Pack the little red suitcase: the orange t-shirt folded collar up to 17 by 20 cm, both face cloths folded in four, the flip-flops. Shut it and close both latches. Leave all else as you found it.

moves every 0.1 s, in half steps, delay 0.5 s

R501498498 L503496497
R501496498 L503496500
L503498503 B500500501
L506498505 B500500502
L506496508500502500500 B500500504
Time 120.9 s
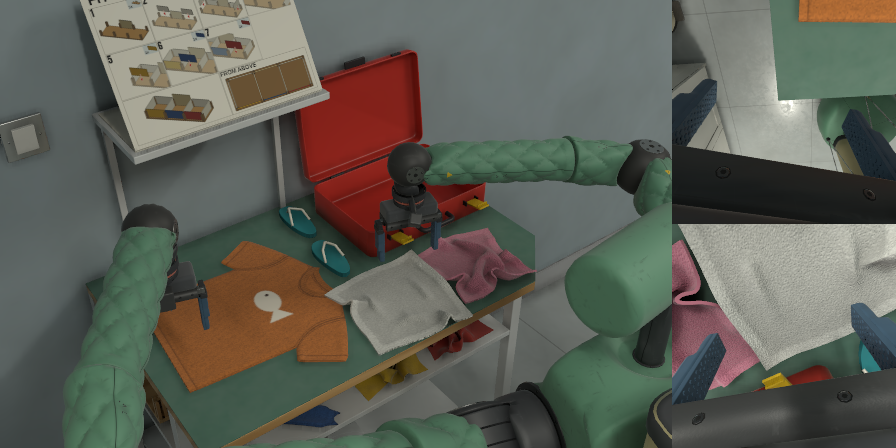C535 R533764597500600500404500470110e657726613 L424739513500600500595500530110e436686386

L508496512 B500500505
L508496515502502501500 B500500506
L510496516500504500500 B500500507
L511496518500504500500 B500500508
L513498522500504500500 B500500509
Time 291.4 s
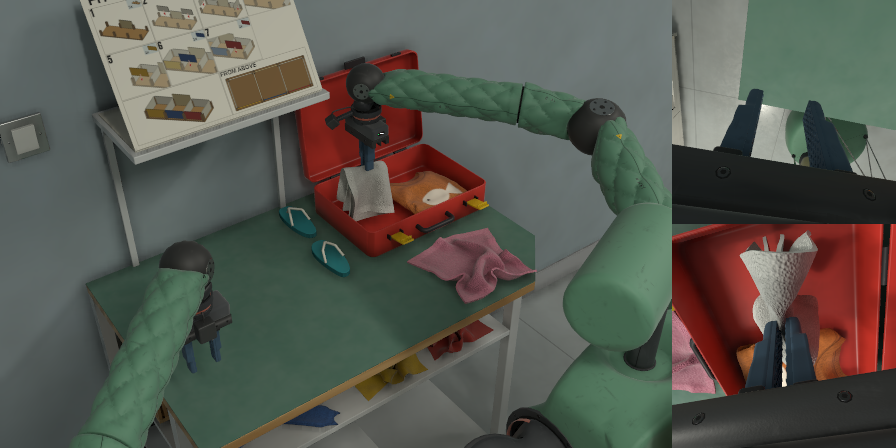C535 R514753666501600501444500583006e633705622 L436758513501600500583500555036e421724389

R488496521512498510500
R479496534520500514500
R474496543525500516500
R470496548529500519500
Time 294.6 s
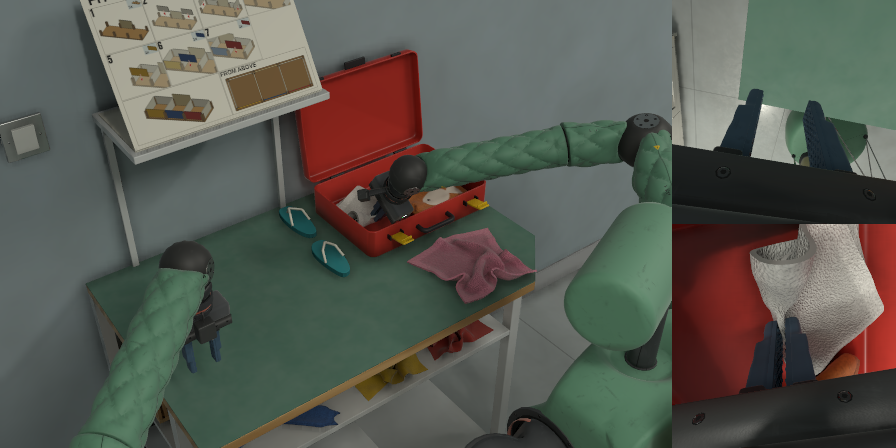C535 R518783659469582547454443568005e661716625 L436758513501600500583500555036e421723389

R508490494
hold
hold
hold
hold
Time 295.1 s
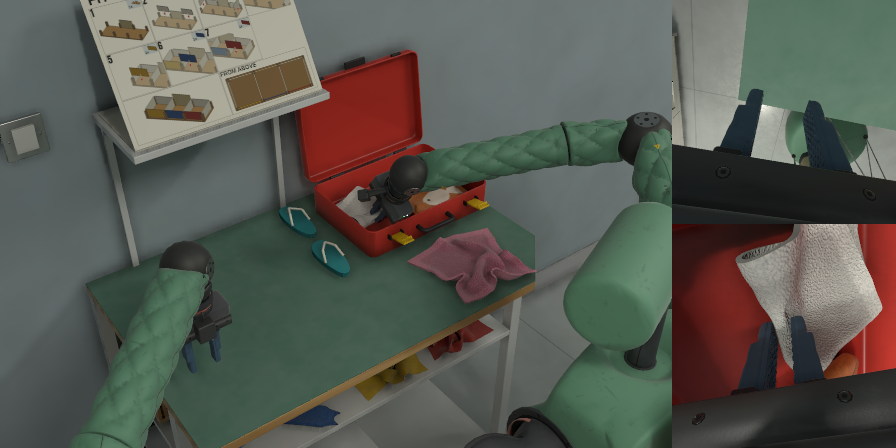C535 R519783659469582548454443568024e661716625 L436758513501600500583500555036e421723389

R509482489498502499500
R514464480496502499504
R520444470493504496500
R527438465487508494505
R532436462480516496500
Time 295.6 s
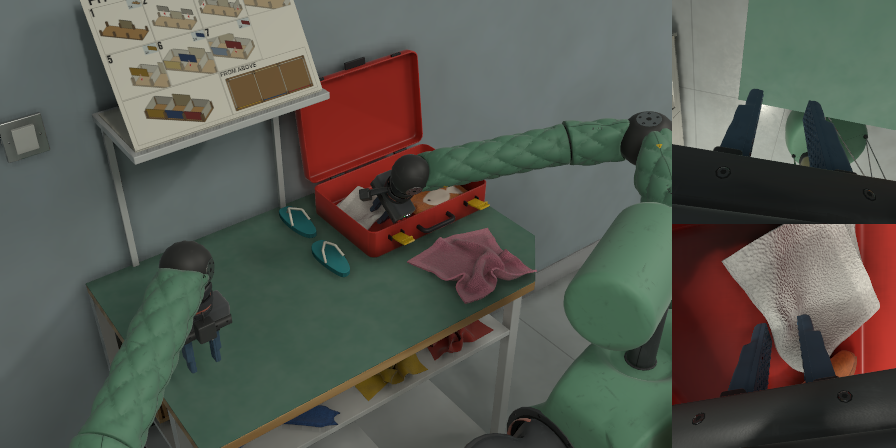C535 R519782658468582548454443568024e662716625 L436758513501600500583500555036e421723389

R535442464474522496500e502474494
R537444469473526495500
R539450470473528495503
R539462470473528495500
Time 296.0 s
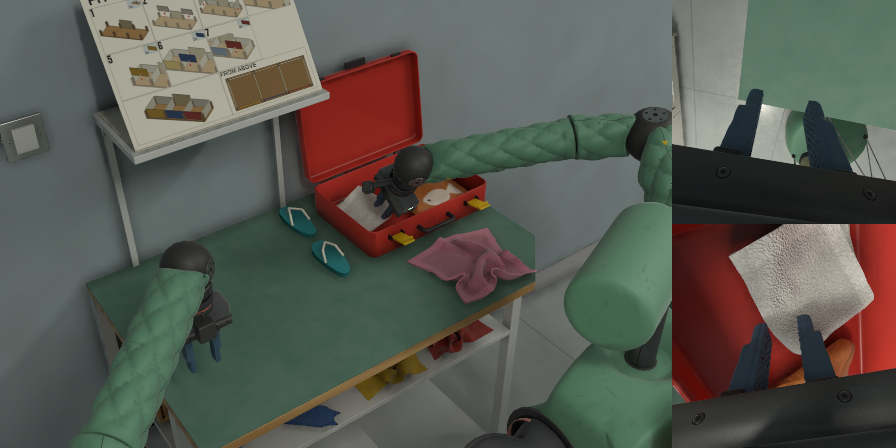C535 R523773653472585544455448572029e665711624 L436758513501600500583500555036e421723389

R537474469474528496500
R533486470479530498500
R532494472484534497500
R529498472488536498500
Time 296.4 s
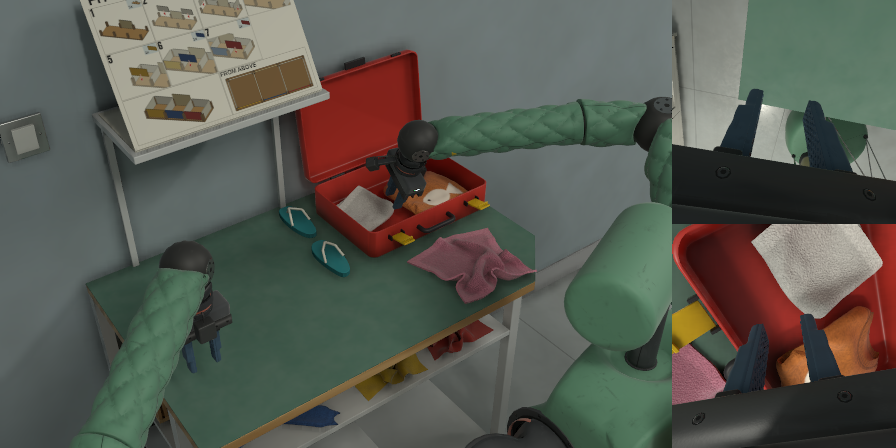C535 R529763647480592533465462586032e667706623 L436758513501600500583500555036e421723389

R529498472488536498500e501494498
R530498473488538498500
R529498472488538498500
R528498474488536498500
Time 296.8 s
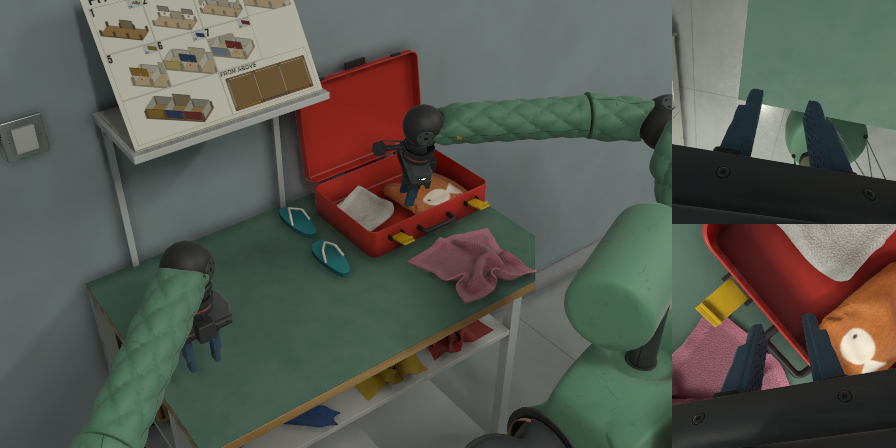C535 R536759641488597521485478596032e669705622 L436758513501600500583500555036e421723389

R528498474488536498500
R525498474488536498500
R525498474488536498500
R522496474488536498500
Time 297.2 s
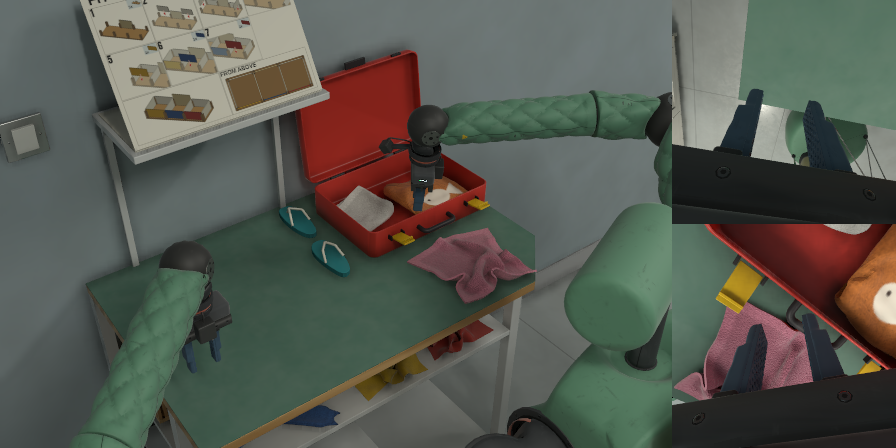C535 R542759634495599514514487598032e672703621 L436758513501600500583500555036e421723389

R522496474490536499500e504496498
R517498480490528499500
R514498486493520499500
R508498494496510499500
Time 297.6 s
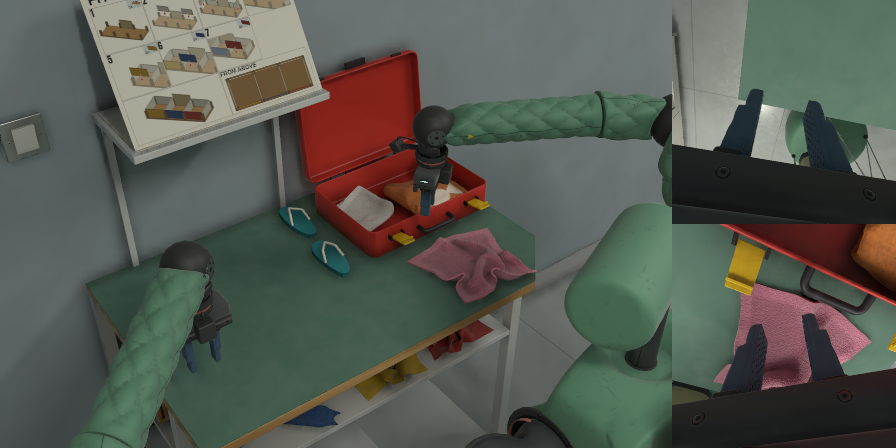C535 R547759629499600507539494592032e675703621 L436758513501600500583500555036e421723389

hold
R501498498
hold
L507496501
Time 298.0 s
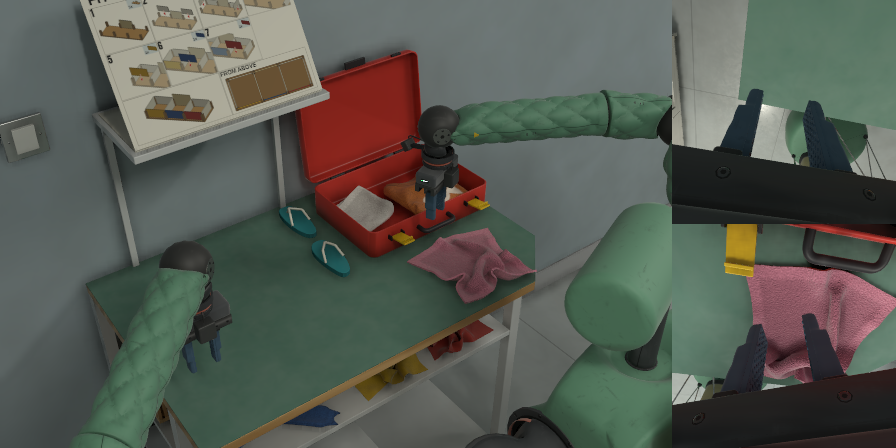C535 R550759625500600501556499583032e677702620 L436758513501600500583500555036e421723389

R503498500500502500500 L522496508
R503500500500504500500 L543496521e493484536
R501502498500506500500 L569496533
R501502498502508501500 L589496541500500503497
R501502498502508501500 L599498547
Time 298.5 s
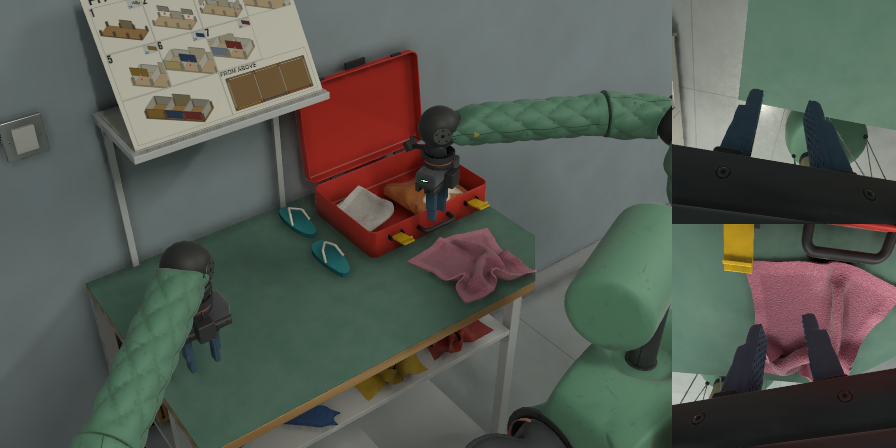C535 R551759624501600500559500581032e677702620 L436758513501600500583500555036e421723389

R501504498500508500500 L599498547e490472586
R500506497500506500500 L596498545
R498504496500506500500 L596500545
R500504497500508500500 L593500548
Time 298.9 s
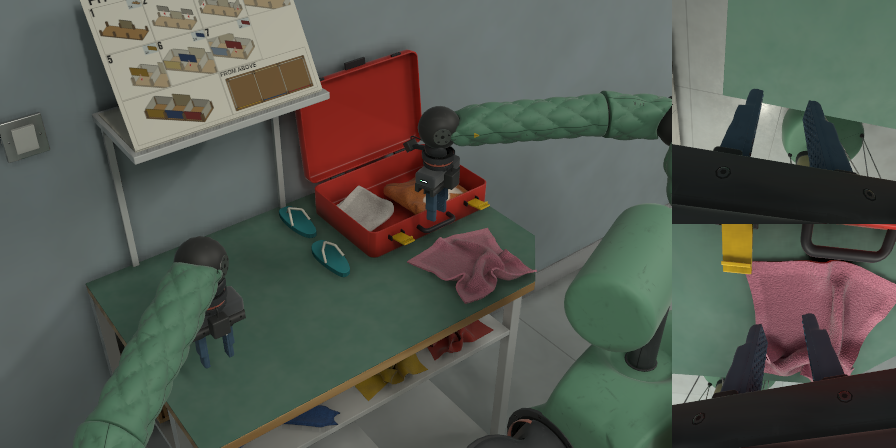C535 R551759624501600500561500579032e677703620 L446758518500600500583500555036e419720398

R498506499500508500500 L596500550e501474603
R500508500499508502500 L596500550e506472605
R500506497499508502500 L596502550e509476607
R500506497500508500500 L595502552e513482611
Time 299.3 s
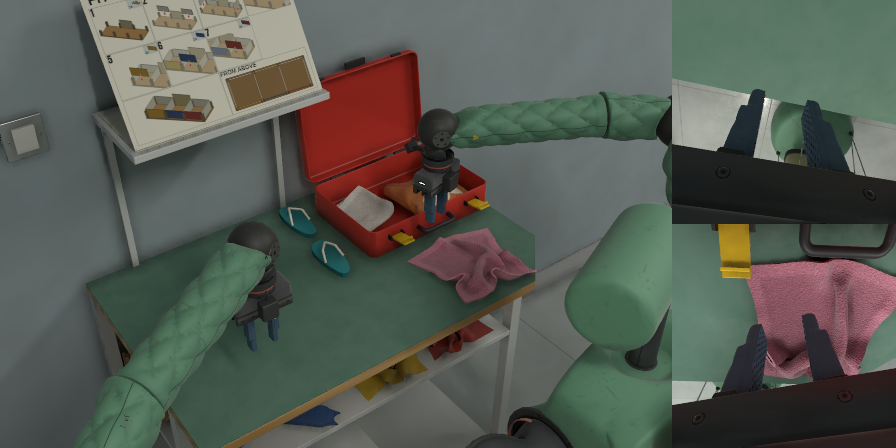C535 R550761624501600500565499576032e676703621 L466759528499600500583501555033e418714414

R498506496500508500500 L592502552e518482609
R498508496500508500500 L589502552e522482607
R498506496502508501500 L590502555501500498500e529482611
R497506497502506501500 L587504555
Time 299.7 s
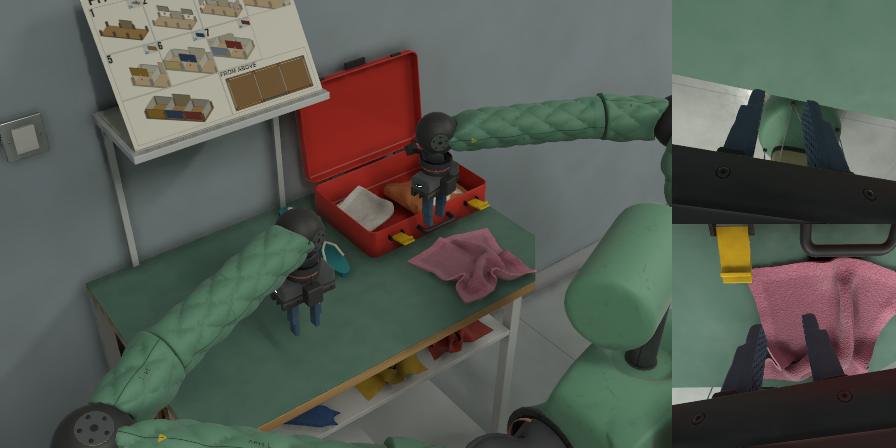C535 R549763624501600500569500572032e676703621 L483759537499600500583501555033e418710429

R495508496500506500500 L587506555
R495508496500506500500 L588508557
R495510496500506500500 L587512555e544496606
R495510496500506500500 L585514554e548496601
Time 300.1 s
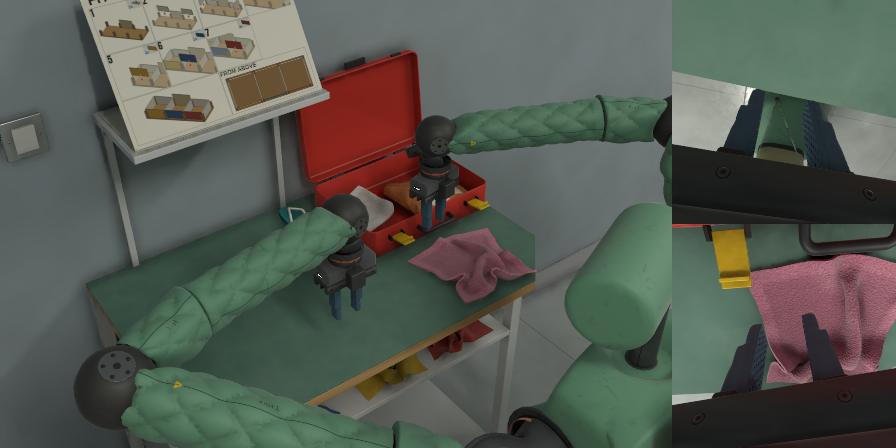C535 R549765624501600499573500568032e675704621 L502760548499600500583501555033e422705452

R495510493500506500500 L588518554
R495510493500506500500 L585520554
R494512495500506500500 L584522553
R494514495500506500500 L584522553e560512590
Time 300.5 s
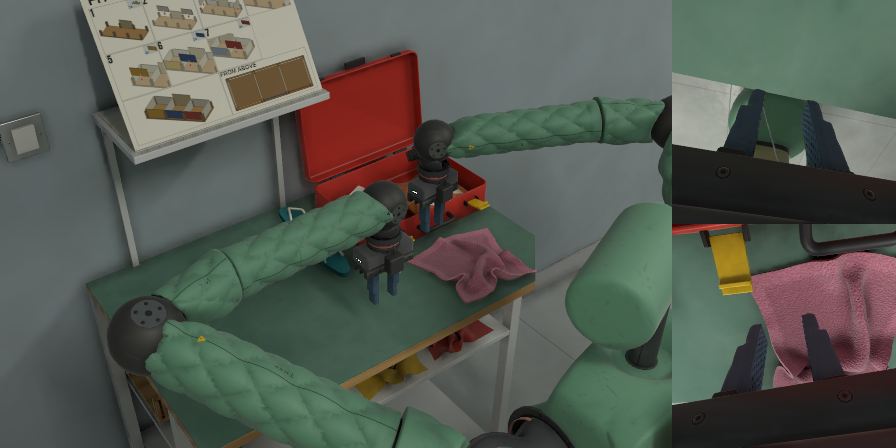C535 R548767623500600500576500565032e674704621 L520762561500600500583500556033e429702474

R492512494500506500500 L583524554e564512588
R492512494 L583524554e567516585
R492512494502506501500 L582526551e565524581
R495512496 L567522541e553524564
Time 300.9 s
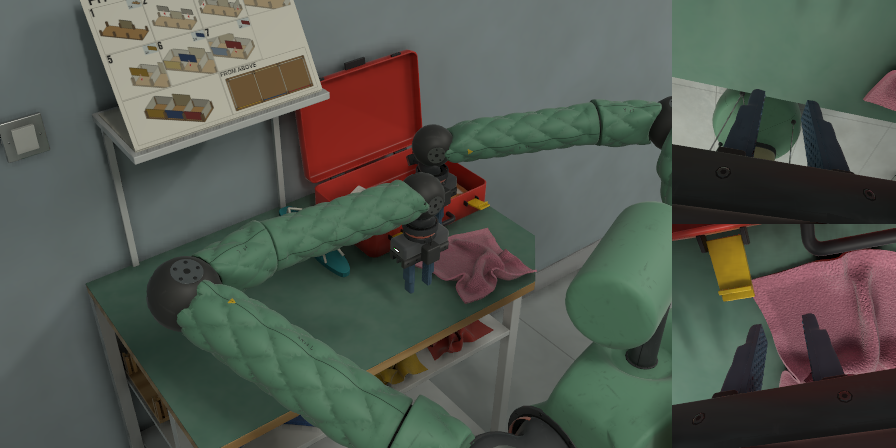C535 R547770623500600499579500561032e673705622 L538766573500600500583500556033e440701495

R495506496501504498500 L549514529e544516547
L525504514e525512526
hold
hold
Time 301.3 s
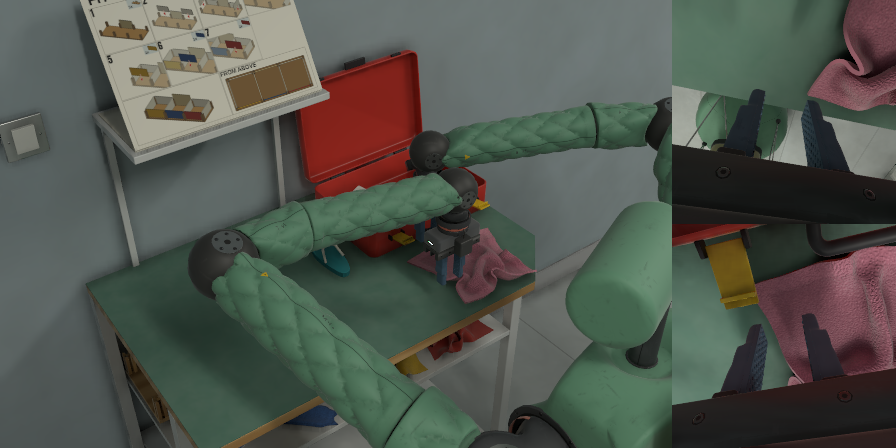C535 R546773622500600499582500558032e671707622 L558772586500600500583501555033e457703517

hold
hold
hold
L497498497
